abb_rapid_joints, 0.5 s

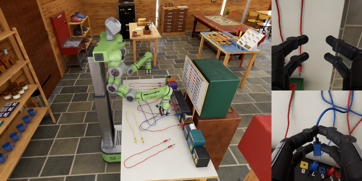R joints 17 -17 66 64 115 154 -17, 459 -312 910, -1 1 -100, -43 90 1, 0, tips 19 -1 147, 18 7 148, -18 13 145, -18 -12 146. L joints 34 -19 65 69 64 -153 -60, 399 412 902, 0 0 -100, 0 100 0, 30, tips 18 23 147, 18 -23 147, -18 -23 147, -18 23 147. Torso joints 725. Base. Camera 186 -1363 1918, 2 82 -57, 100 -5 -3
T_ROB_R: MoveAbsJ [17.1,-16.5,66.4,64.5,115.3,153.7,-17.5], vmax, fine, tool0;
T_ROB_R: g_MoveTo 0.0;
T_ROB_R: Set_thumb [18.8,-1.3,146.7];
T_ROB_R: Set_index [18.4,7.4,147.9];
T_ROB_R: Set_middle [-18.4,12.7,145.1];
T_ROB_R: Set_ring [-18.4,-11.9,145.5];
T_ROB_L: MoveAbsJ [34.0,-19.1,64.9,68.6,64.0,-152.6,-59.9], vmax, fine, tool0;
T_ROB_L: g_MoveTo 30.0;
T_ROB_L: Set_thumb [18.4,23.2,146.8];
T_ROB_L: Set_index [18.4,-22.9,146.8];
T_ROB_L: Set_middle [-18.4,-22.9,146.8];
T_ROB_L: Set_ring [-18.4,22.9,146.8];
Set_torso [725.2];
Set_base [0.0,0.0,0.0];

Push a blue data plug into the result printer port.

T_ROB_R: MoveAbsJ [31.9,11.2,41.2,56.5,125.7,140.3,1.1], vmax, fine, tool0;
T_ROB_R: Set_thumb [17.8,36.6,115.1];
T_ROB_R: Set_index [18.4,-44.5,98.5];
T_ROB_R: Set_middle [-18.4,-35.1,107.1];
T_ROB_R: Set_ring [-18.4,36.6,104.8];
T_ROB_L: MoveAbsJ [33.9,-19.1,64.9,68.6,63.9,-152.6,-59.9], vmax, fine, tool0;
T_ROB_L: g_MoveTo 30.1;
T_ROB_L: Set_thumb [18.4,22.8,147.4];
T_ROB_L: Set_index [18.4,-22.6,146.9];
T_ROB_L: Set_middle [-18.4,-22.6,146.9];
T_ROB_L: Set_ring [-18.4,22.6,146.9];
Set_base [-0.1,0.0,0.0];
